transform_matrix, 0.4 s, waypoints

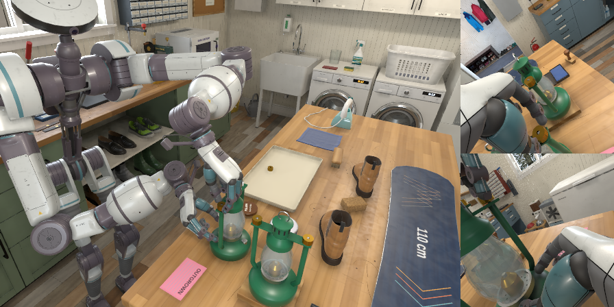R 697 99 54, 81 32 -49, 36 -93 0, 32, tips 28 22 153, 26 94 155, 9 54 91. L 753 56 229, 0 1 -100, -98 -22 0, 6, tips 9 -40 154, 36 -78 156, 9 -55 87. Base. Camera 1193 -442 772, -56 66 -50, 75 66 4
right matrix: 0.453 0.363 0.814 0.697 0.179 -0.932 0.315 0.099 0.873 0.003 -0.487 0.054; gripper: 0.032; thumb: 0.028 0.022 0.153; index: 0.026 0.094 0.155; middle: 0.009 0.054 0.091
left matrix: 0.216 -0.976 0.000 0.753 -0.976 -0.216 0.007 0.056 -0.006 -0.001 -1.000 0.229; gripper: 0.006; thumb: 0.009 -0.040 0.154; index: 0.036 -0.078 0.156; middle: 0.009 -0.055 0.087
base: 0.000 0.000 0.000

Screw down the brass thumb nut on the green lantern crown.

right matrix: 0.479 0.362 0.799 0.699 0.176 -0.932 0.317 0.099 0.860 -0.011 -0.511 0.039; thumb: 0.021 0.022 0.153; index: 0.022 0.094 0.155; middle: 0.009 0.054 0.090
left matrix: 0.216 -0.976 -0.002 0.755 -0.976 -0.216 0.006 0.056 -0.006 0.001 -1.000 0.228; gripper: 0.000; thumb: 0.022 -0.045 0.151; index: 0.024 -0.071 0.153
